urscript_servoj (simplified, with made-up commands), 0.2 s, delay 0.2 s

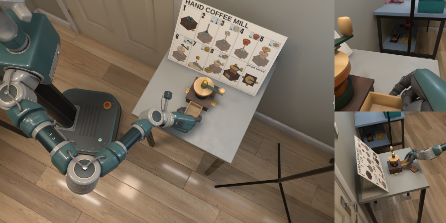R joints 92 41 -117 101 -153 38 -45, 639 -50 51, 23 57 -79, 93 -36 2, 34, tips 15 14 124, 14 81 125, 6 45 63, -10 43 56, -22 42 51. Torso joints 632. Base. Camera 613 -424 1283, -6 28 -96, 99 15 -2
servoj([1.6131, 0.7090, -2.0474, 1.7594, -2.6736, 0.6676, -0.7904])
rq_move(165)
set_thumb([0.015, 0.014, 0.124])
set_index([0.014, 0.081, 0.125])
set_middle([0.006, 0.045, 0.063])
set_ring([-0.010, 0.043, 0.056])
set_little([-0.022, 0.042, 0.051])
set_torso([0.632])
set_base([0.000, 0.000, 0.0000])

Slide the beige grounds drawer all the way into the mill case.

servoj([1.5827, 0.6947, -2.0199, 1.7442, -2.7038, 0.6627, -0.7607])
rq_move(205)
set_thumb([0.017, 0.040, 0.119])
set_index([0.018, 0.055, 0.120])
set_base([0.000, 0.000, 0.0001])
